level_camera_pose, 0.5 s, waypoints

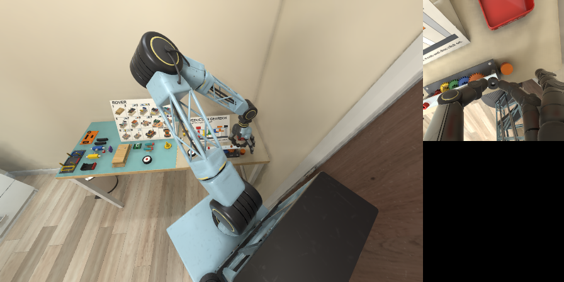R 178 724 580, 0 100 0, 94 0 -34, 19, tips 0 -23 175, 30 95 176, 0 19 177, -30 94 176. Base. Camera 1626, 0 77 64, 100 0 0
R545681395500600500594500466019t500500500i500500500m500500500r500500500 B500500500

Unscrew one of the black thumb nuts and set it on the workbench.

R545681395500600500585500447021t500499500m500501500
